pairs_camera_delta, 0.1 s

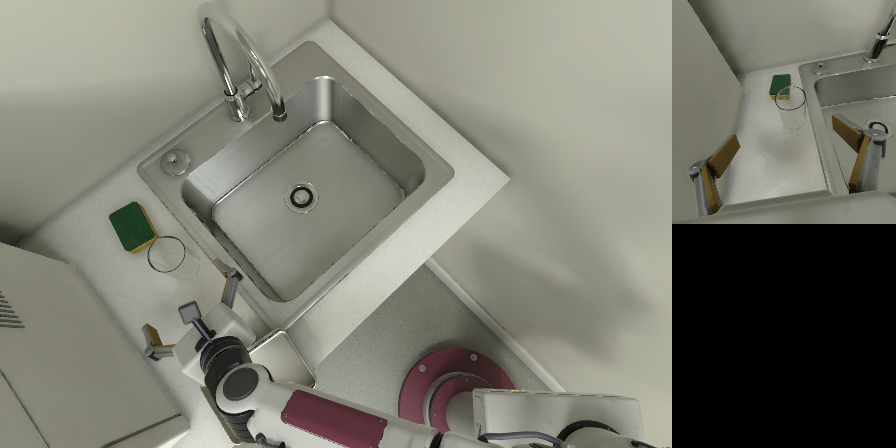R -265 125 699, -58 -35 74, 69 -69 22, 144. Camera 834, 1 -30 -95

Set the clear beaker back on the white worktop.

position x=+17 y=+29 z=-38 rotation rx=-0.2 ry=+0.5 rz=+0.0
